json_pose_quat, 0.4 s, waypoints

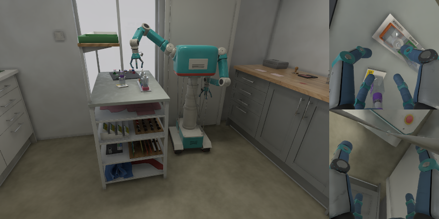R 130 -214 579, -1 0 -100, 98 -21 -1, 126, tips 0 -73 123, 72 0 123, 0 72 123, -72 0 123. L -152 604 1002, -9 -6 -99, 4 -100 6, 66, tips 0 45 123, 36 0 123, 0 -35 123, -34 0 123. Base. Camera -1876 575 1356, 90 -13 -42, -13 -99 2
{"right": {"position": [0.130, -0.214, 0.579], "rotation": [0.001, -0.778, -0.629, 0.004], "gripper": 0.126, "thumb": [0.000, -0.073, 0.123], "index": [0.072, 0.000, 0.123], "middle": [0.000, 0.072, 0.123], "ring": [-0.072, 0.000, 0.123]}, "left": {"position": [-0.152, 0.604, 1.002], "rotation": [0.029, 0.998, 0.016, -0.048], "gripper": 0.066, "thumb": [0.000, 0.045, 0.123], "index": [0.036, 0.000, 0.123], "middle": [0.000, -0.035, 0.123], "ring": [-0.034, 0.000, 0.123]}, "base": [0.000, 0.000, 0.000]}

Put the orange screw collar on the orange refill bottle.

{"right": {"position": [0.131, -0.214, 0.580]}, "left": {"position": [-0.044, 0.636, 0.989], "rotation": [0.018, 0.995, -0.099, -0.015], "gripper": 0.045, "thumb": [0.000, 0.031, 0.123], "index": [0.028, 0.000, 0.123], "middle": [0.000, -0.027, 0.123], "ring": [-0.027, 0.000, 0.123]}, "base": [0.000, 0.000, -0.001]}
